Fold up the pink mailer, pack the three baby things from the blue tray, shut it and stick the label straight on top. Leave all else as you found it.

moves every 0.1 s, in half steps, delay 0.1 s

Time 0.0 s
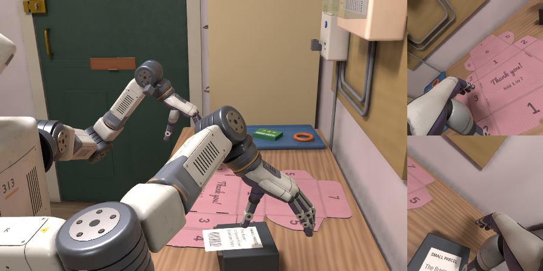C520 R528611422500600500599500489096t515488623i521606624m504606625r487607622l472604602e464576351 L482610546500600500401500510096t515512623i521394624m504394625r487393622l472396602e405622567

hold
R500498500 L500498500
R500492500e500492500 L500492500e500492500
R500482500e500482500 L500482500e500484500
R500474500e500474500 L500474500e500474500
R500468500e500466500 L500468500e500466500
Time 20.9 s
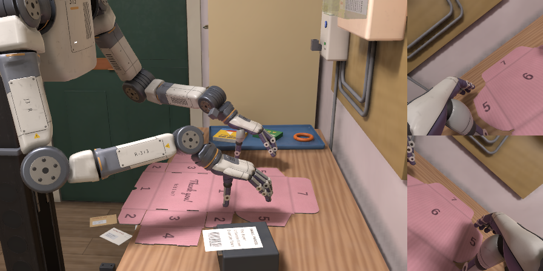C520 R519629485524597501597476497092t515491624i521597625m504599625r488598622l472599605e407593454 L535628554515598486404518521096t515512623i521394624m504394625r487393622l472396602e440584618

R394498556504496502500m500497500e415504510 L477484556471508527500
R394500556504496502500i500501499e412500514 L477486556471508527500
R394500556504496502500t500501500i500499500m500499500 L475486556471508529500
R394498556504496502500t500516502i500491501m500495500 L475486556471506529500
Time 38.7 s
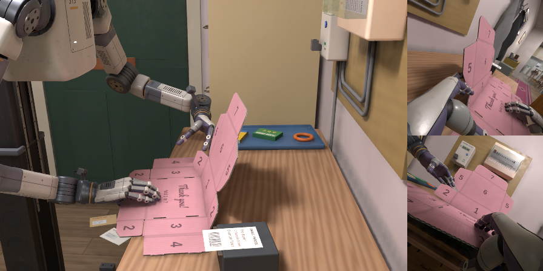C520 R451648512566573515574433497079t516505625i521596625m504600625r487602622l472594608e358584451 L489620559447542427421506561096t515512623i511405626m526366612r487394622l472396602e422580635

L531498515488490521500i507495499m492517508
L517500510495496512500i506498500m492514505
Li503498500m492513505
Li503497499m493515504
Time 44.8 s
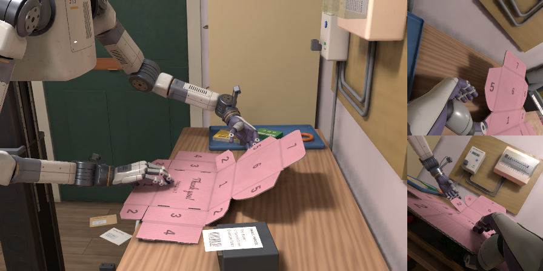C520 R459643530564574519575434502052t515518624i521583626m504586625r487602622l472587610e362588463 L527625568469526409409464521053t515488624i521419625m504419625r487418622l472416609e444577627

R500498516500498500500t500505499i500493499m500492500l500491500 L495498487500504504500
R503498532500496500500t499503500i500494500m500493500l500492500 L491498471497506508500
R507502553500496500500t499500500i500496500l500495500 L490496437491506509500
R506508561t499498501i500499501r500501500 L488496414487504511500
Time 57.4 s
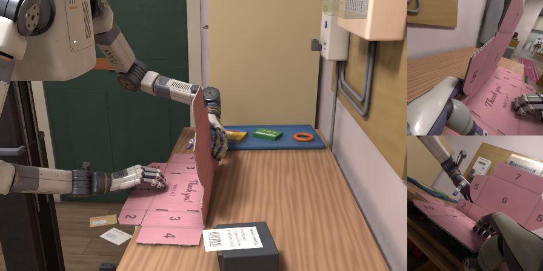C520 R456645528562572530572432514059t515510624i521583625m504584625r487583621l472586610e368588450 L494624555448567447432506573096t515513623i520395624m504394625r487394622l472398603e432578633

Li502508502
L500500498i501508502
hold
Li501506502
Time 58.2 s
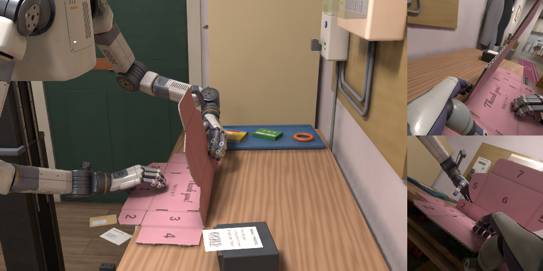C520 R456645528562572530572432514059t515510624i521583625m504584625r487583621l472586610e368588450 L493624555448566445432507573096t515513623i522403626m504394625r487394622l472397603e431578633

L469508507499504494500i500504501
Rm499477495 L463510507501506492500
L465512505503506492500
L472514503505508492500
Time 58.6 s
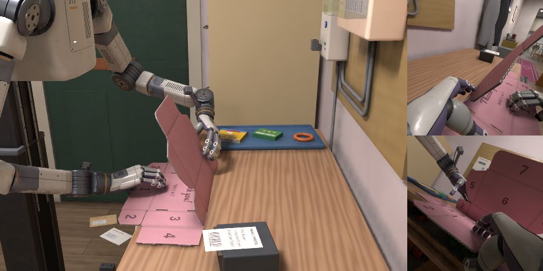C520 R456645528562572530572432514058t515510624i521583625m504584625r487583621l472586610e368588450 L489625556450567446433509573096t515513623i521401626m504394625r487394622l472397603e427578636

Rt499500500 L478516504507510493500i500506501
L484514504511514489500
L486514503517516486500
L490512501520518484500i500506502
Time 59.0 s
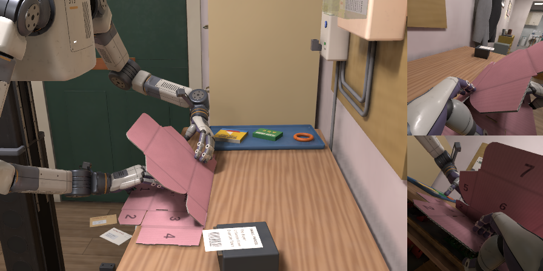C520 R456645528562572530572432514058t515510624i521583625m504584625r487583621l472586610e368588450 L483627557451572451437510577096t515513623i521402626m504394625r487394622l472397603e424577638

L490514501520518484500
L490514501517516486500i500507501
L488518499515514489500
Rt500501500 L488518499513512491500i500506501
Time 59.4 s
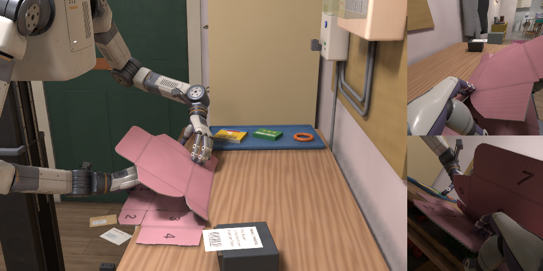C520 R456645528562572530572432514059t515510624i521583625m504584625r487583621l472586610e368588450 L482629558456583466448507585096t515513623i521400626m504393625r487394622l472397603e426575640

L490518499511510493500
L488516499508508497500i501508502
L490516499508506501500
Li501509502m500502500
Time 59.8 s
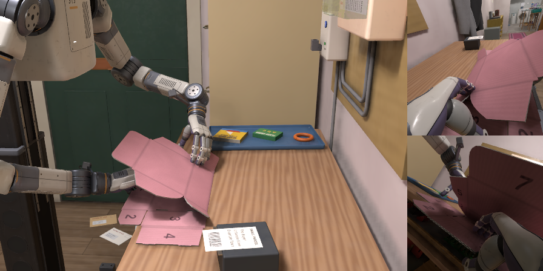C520 R456645528562572530572432514058t515510624i521583625m504584625r487583621l472586610e368588450 L481630558461587472452507587096t515513623i521398625m504393625r487394622l472397603e427575640

Rt499500500 Li501510502
hold
Lm500502501
Li501511503
hold
Li501510502m500502501
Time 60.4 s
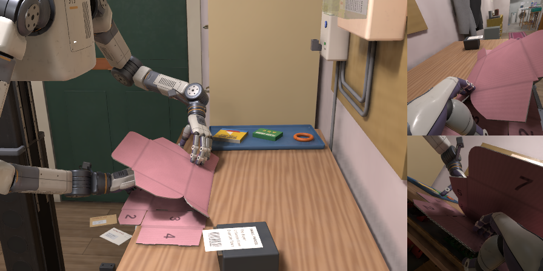C520 R456645528562572530572432514059t515510624i521583625m504583625r487583621l472586610e368588450 L482630558461588472452507588096t515513623i521399625m504393625r487394622l472397603e427575640

hold
Lm500503500
L490518499
Rm499477496
Li500510503
hold
Li501510502m500503501
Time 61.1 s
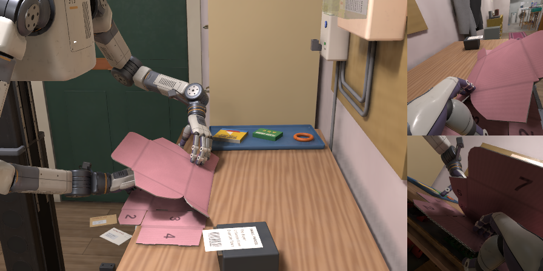C520 R456645528562572530572432514059t515510624i521583625m504584625r487583621l472586610e368588450 L482630558461588472452507588096t515513623i521399625m504393625r487394622l472397603e427575640

Li501509502
Li501508501
hold
hold
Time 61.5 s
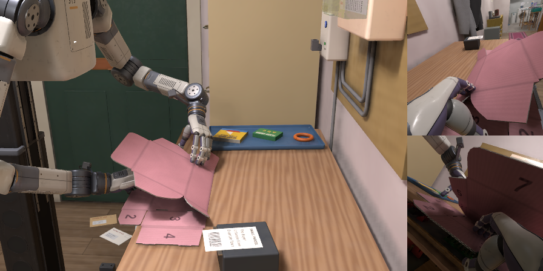C520 R456645528562572530572432514059t515510624i521583625m504584625r487583621l472586610e368588450 L482630558461588472452507588096t515513623i521399626m504394625r487394622l472397603e427575640

L490518499i500509502
hold
Li500510502
Li500511503
Rt499501500
Li500510502
L490520499
Li500509502m500502501
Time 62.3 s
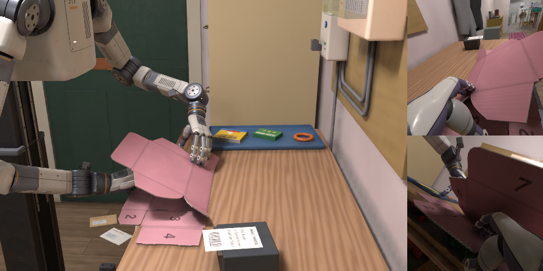C520 R456645528562572530572432514058t515510624i521583625m504584625r487583621l472586610e368588450 L482630558461588472452507588096t515513623i521399626m504394625r487394622l472397603e427575640

hold
Rm500477495
hold
hold
hold
hold
hold
Rt499500500
L490520499
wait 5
L492522499
hold
hold
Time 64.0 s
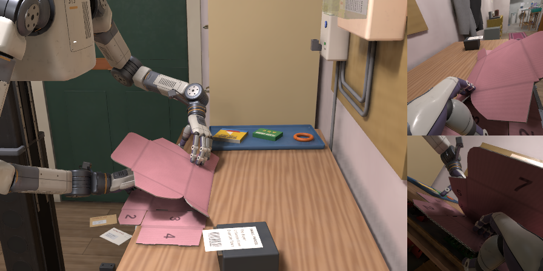C520 R456645528562572530572432514059t515510624i521583625m504584625r487583621l472586610e368588450 L482630558461588472452507588096t515513623i521399626m504394625r487394622l472397603e427575640

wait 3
Lm499503500
Rt499501500
hold
Li499509502m499502501
hold
hold
Rm499477495
hold
L492522499
Li499508501
hold
hold
Li498509502m499502501
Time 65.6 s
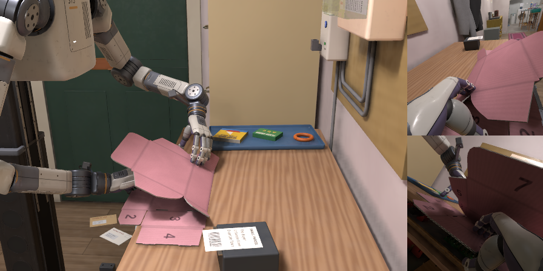C520 R456645528562572530572432514058t515510624i521583625m504584625r487583621l472586610e368588450 L482630558461588472453508588096t515513623i521399625m504394625r487394622l472397603e427575640

hold
hold
Li499510502
hold
hold
hold
Li498510502
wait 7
Li499510502
Lm500503500
L492524499
hold
hold
Lm499502501
hold
hold
hold
hold
hold
Li498510502m499502501
hold
hold
hold
hold
hold
Lm500502501
hold
hold
hold
L492522499507504507500
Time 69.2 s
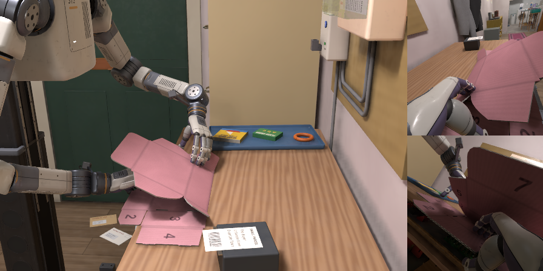C520 R456645528562572530572432514058t515510624i521583625m504584625r487583621l472586610e368588450 L482630558462588471453508588096t515513623i521400625m504394625r487394622l472397603e427575640

L494518499505500511500
L494512499501496514500
L494504499494490520500m500501501
L498494500488486523500m500501501e494500503
